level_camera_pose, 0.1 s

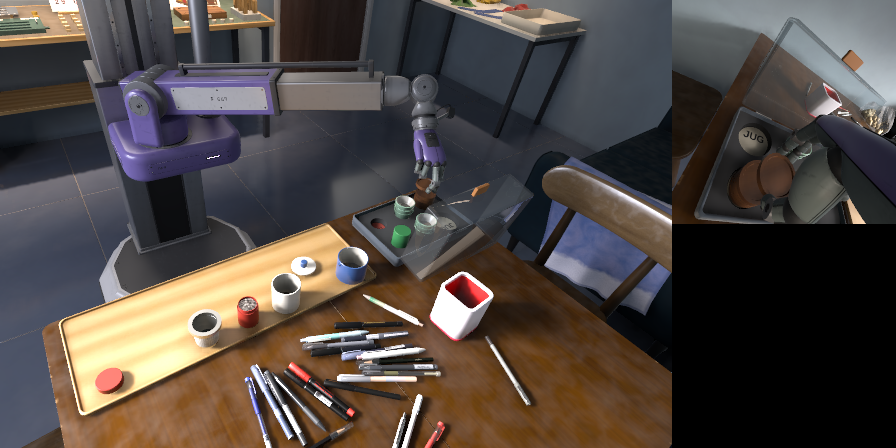R 300 586 894, -1 100 0, 26 0 -97, 47, tips 15 15 122, 24 77 123, 7 78 123, -8 28 65, -16 31 56. Base. Camera 682, 7 64 76, 99 -10 0
R575646474499600500526500403047t500500500i500500500m500500500r500500500l500500500 B500500500

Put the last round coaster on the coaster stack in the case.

R577649475500600500526500404032t501515497i499493499m500491498r500500499l501500502
